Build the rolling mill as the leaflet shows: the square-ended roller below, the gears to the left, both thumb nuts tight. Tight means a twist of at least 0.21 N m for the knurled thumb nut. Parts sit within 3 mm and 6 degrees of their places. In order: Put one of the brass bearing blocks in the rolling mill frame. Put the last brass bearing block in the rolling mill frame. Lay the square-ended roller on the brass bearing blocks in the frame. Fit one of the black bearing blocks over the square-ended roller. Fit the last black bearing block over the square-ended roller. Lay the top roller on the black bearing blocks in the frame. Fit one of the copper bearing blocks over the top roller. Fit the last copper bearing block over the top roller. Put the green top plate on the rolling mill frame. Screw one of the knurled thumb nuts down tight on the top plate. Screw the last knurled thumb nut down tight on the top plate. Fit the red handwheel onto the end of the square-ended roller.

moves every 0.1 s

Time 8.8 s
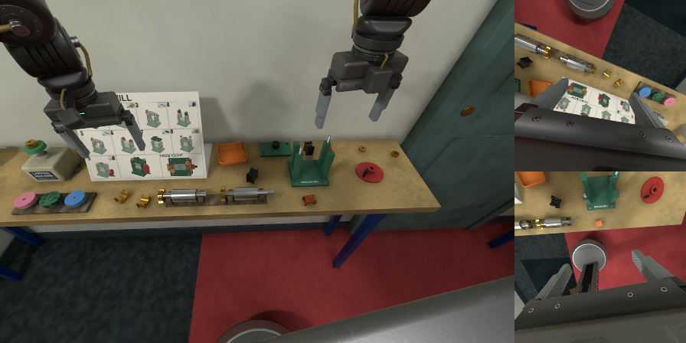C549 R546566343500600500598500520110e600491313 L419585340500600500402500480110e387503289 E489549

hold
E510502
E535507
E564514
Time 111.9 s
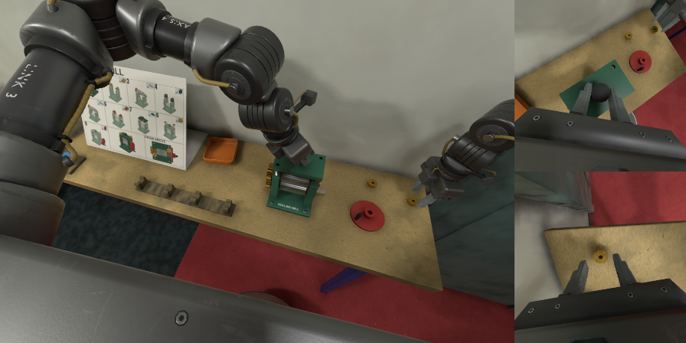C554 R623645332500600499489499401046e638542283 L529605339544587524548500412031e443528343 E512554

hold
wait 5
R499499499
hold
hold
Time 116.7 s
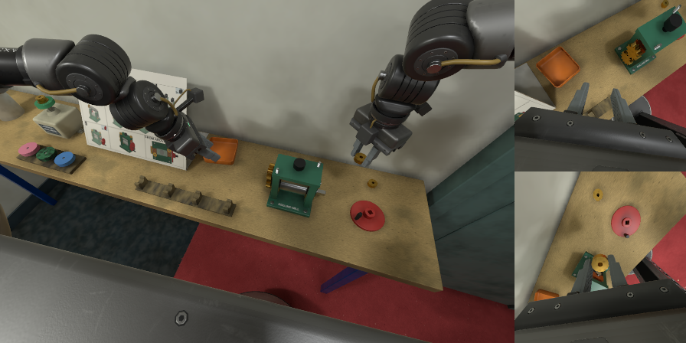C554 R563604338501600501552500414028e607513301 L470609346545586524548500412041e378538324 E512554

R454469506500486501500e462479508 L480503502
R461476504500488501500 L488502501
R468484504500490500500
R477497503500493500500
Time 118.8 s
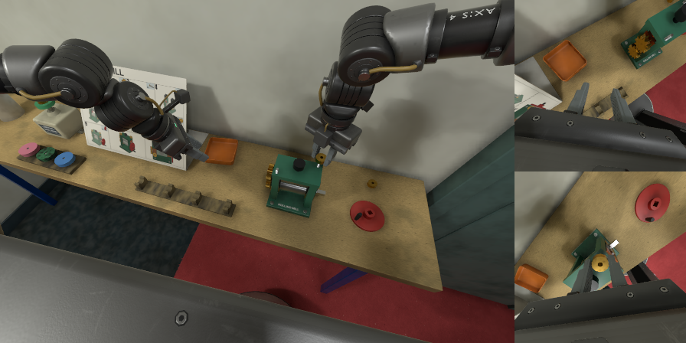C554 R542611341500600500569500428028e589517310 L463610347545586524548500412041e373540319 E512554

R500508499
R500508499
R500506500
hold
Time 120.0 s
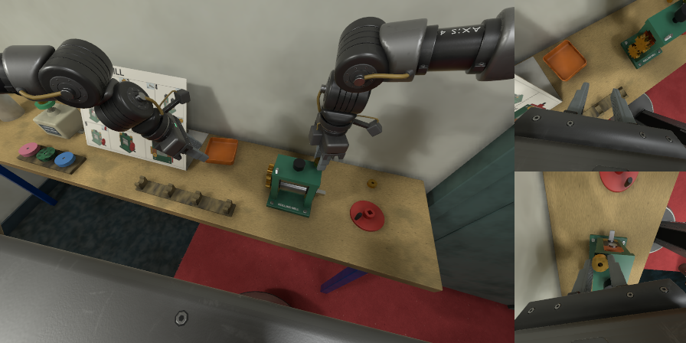C554 R542614341500600500493500400027e591524311 L463610347545586524548500412041e373540319 E512554

R500500501500558500500
R500500501500558500500e500500500
R500500501500558500500e499496499
R500500501500558500500
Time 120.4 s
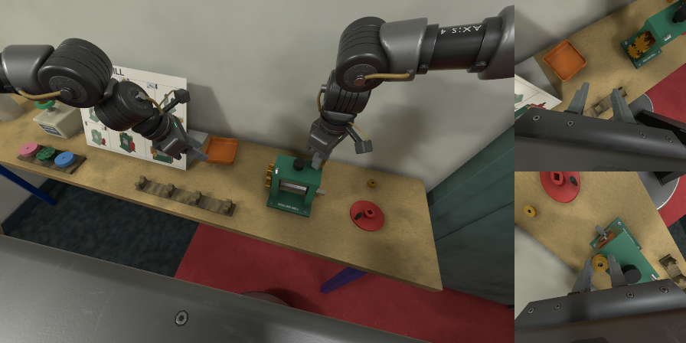C554 R542614341500600500428500430027e591523311 L463610347545586524548500412041e373540319 E512554

R500500501500558500500e499499500
R500500501500558500500e500499500
R500500501500558500500e500500500
R500500501500558500500e499499500
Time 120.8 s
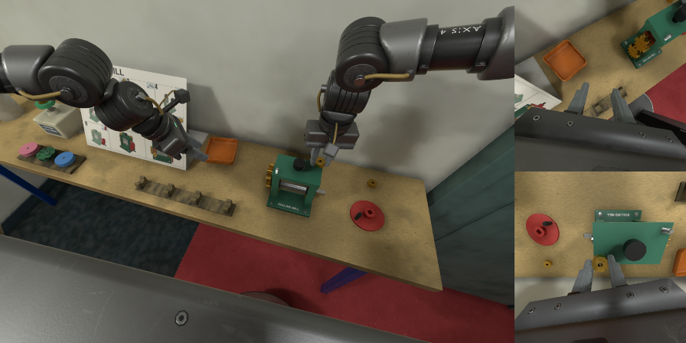C554 R542614341500600500401500516027e591523311 L463610347545586524548500412041e373540319 E512554

R501500501500559500500
R501500501500559500500e499498500
R501500501500558500500
R501500501500558500500e500500500
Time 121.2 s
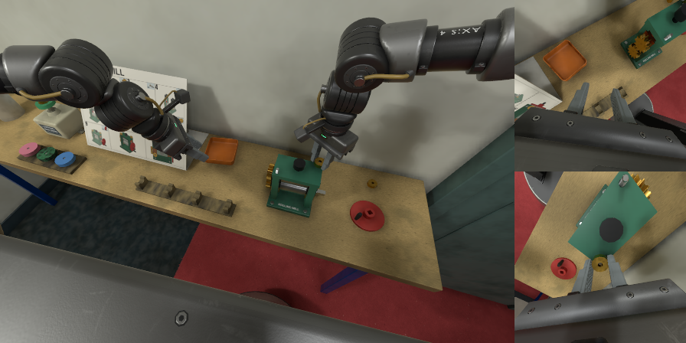C554 R542615341500600500446500584027e591524312 L463610347545586524548500412041e373540319 E512554

R501500501500557500500e499497499
R501500500500558500500
R501500500500558499500e499499500
R501500500500558500500e498498500
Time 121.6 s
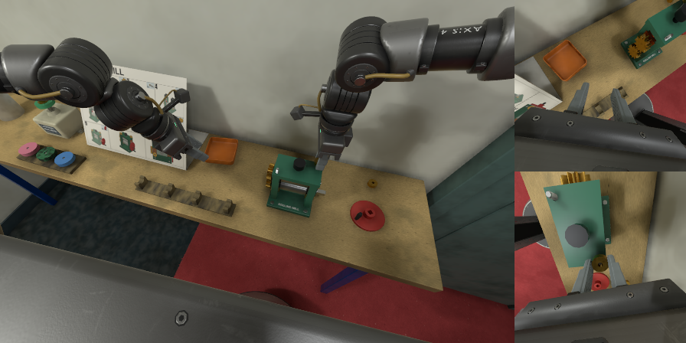C554 R542614341500600500526500597027e591524311 L463610347545586524548500412041e373540319 E512554

R501500500500558500500e499499500
R501500500500558500500e499499500
R501500500500558500500
R501500500500558500500e502506501
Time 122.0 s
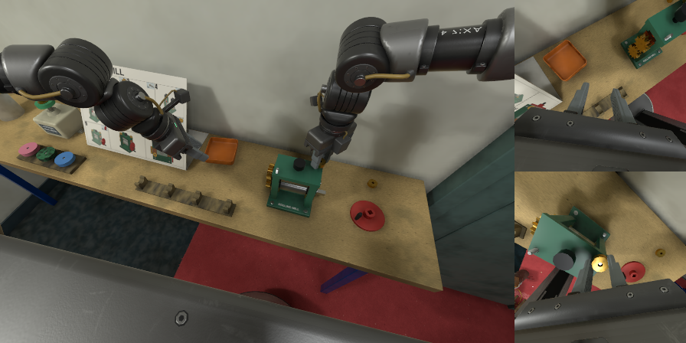C554 R542614341500600500589500545027e591524311 L463610347545586524548500412041e373540319 E512554

R500500500500555500500e501504501
R500500500500535500500
hold
R500500500500502500500
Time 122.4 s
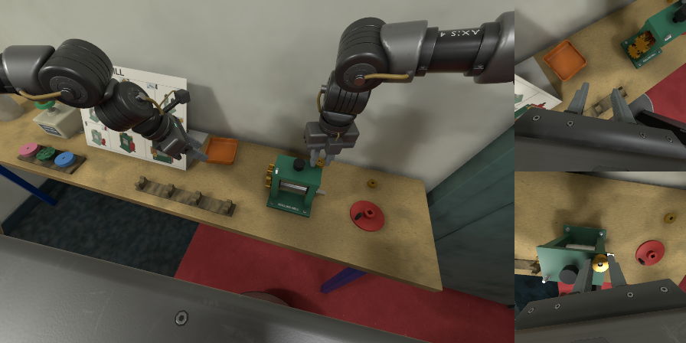C554 R542615341500600500600500506027e592525312 L463610347545586524548500412041e373540319 E512554

hold
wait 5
R501501500500500500510
hold
hold
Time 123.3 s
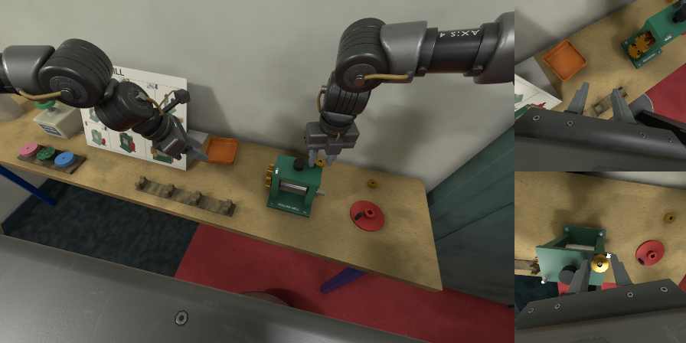C554 R543615341500600500600500505037e592525312 L463610347545586524548500412041e373540319 E512554

hold
R500499500500487500500
R500499500500465500500e497490498
R499500500500448500500
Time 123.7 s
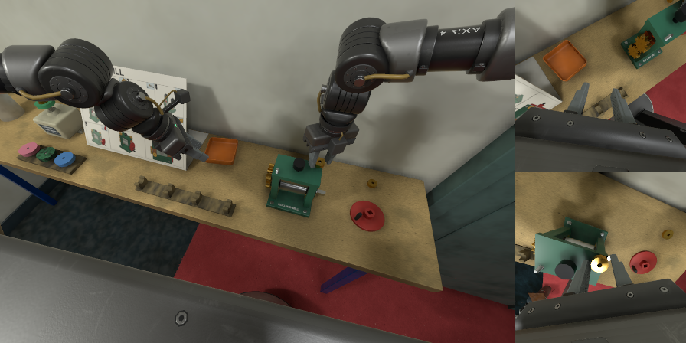C554 R542615342500600500593500537037e591524311 L463610347545586524548500412041e373540319 E512554

R500500500500442500500
R500500500500442500500e495489498
R501500500500441500500
R500500499500440500500
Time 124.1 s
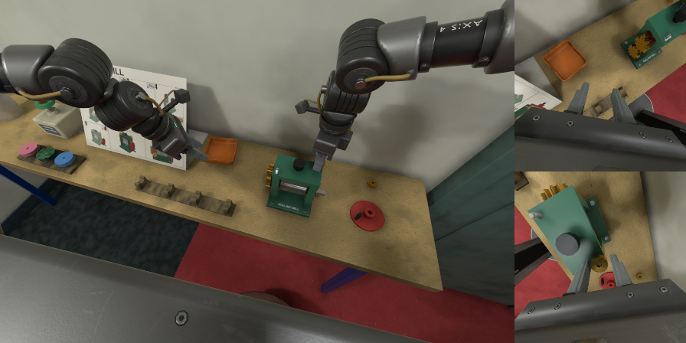C554 R542615342500600500535500594037e589519311 L463610347545586524548500412041e373540319 E512554

R500500499500440500500e492486497
R500500500500442500500
R500499500500441500500
R500499500500441500500
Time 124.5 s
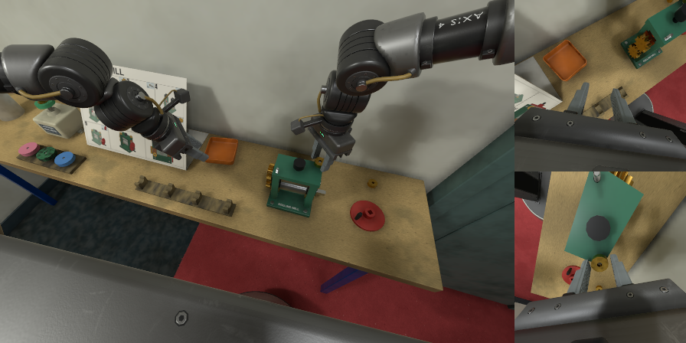C554 R542615342500600500462500593037e586514309 L463610347545586524548500412041e373540319 E512554

R500500500500441500500e491488497
R500500500500441500500
R500500500501441500500e497495499
R500500500500441500500
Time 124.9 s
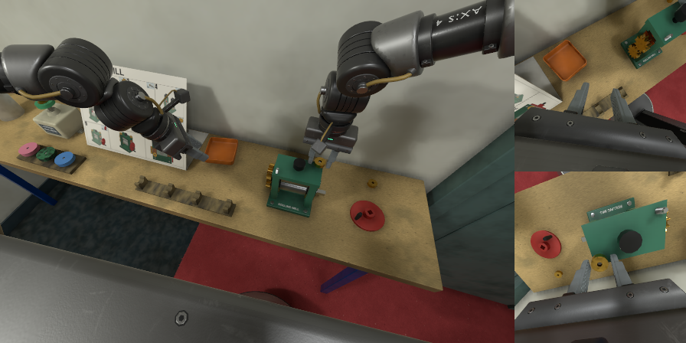C554 R542615342500600500403500522037e583510309 L463610347545586524548500412041e373540319 E512554

R501500500500442500500e502502500
R501499500500442500500
R500500500500441500500e502501500
R500499500500440500500
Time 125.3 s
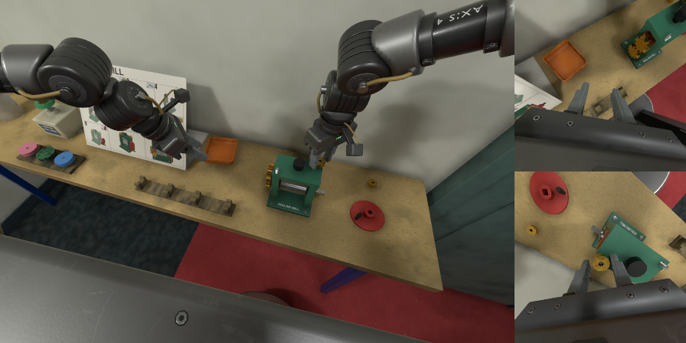C554 R542615342500600500418500442037e583510308 L463610347545586524548500412041e373540319 E512554

R500500499500441500500e502502501
R500500500500441500500
R500501500500442500500e502502500
R500500500500442500500
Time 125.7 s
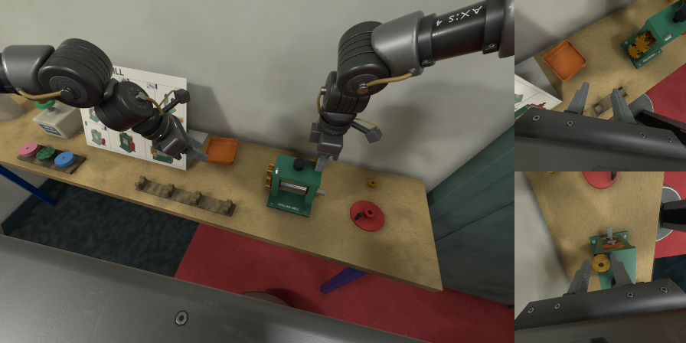C554 R542615342500600500489500401037e583510308 L463610347545586524548500412041e373539319 E512554

R500500499500441500500e502502500
R500499500500441500500
R500500500499441500500
R500499500500453500463
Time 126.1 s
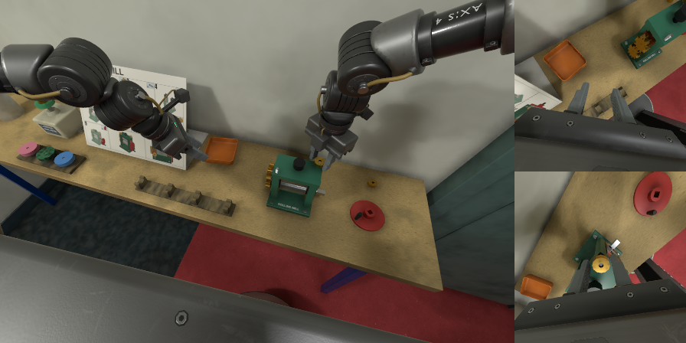C554 R542615342500600500566500425037e582509308 L463610347545586524548500412041e373539319 E512554

R500500499500477500500
hold
hold
hold
hold
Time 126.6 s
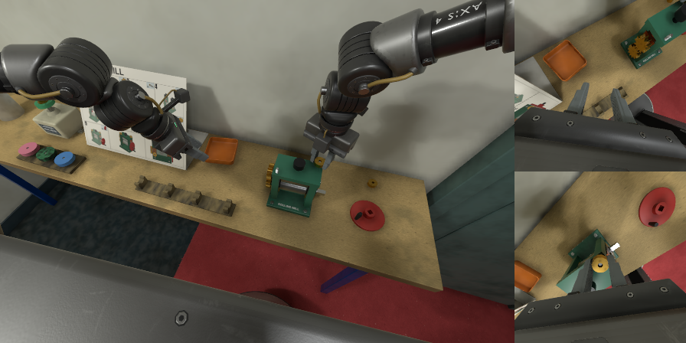C554 R542615342500600500574500433027e581508308 L463610347545586524548500412041e373539319 E512554

R500500501500513500500
R500500501500535500500
R500500501500552500500
R500500501500559500500
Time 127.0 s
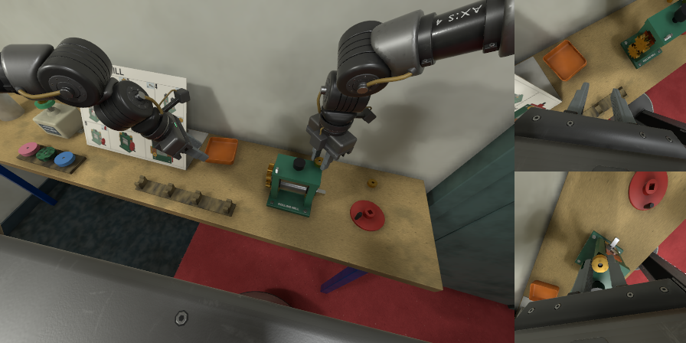C554 R542615342500600500541500409027e583510309 L463610347545586524548500412041e373539319 E512554

R500500501500560500500
R500500501500560500500
R500500501500560500500e508510502
R500500501501560500500
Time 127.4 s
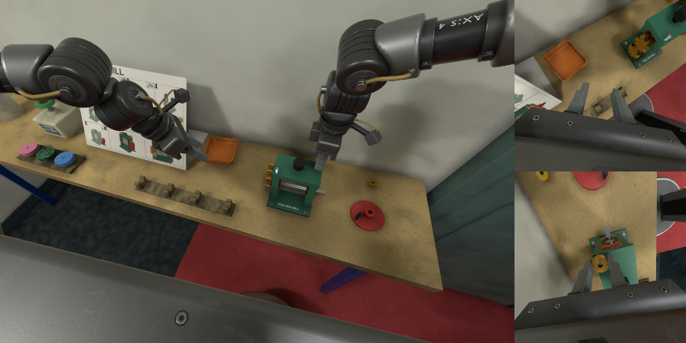C554 R542615341500600500458500409027e587515310 L463610347545586524548500412041e373539319 E512554

R500500501501560500500
R500500502500560500500
R500500502500561500500
R500500502501560500500e505510502
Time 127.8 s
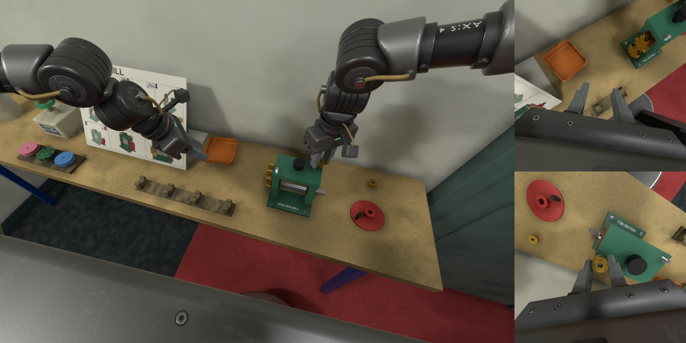C554 R542615341500600500404500472027e590521311 L463610347545586524548500412041e373539319 E512554

R500500502501560500500
R501500502500560500500e503506501
R501500502500561500500e500501500
R501500502500560499500
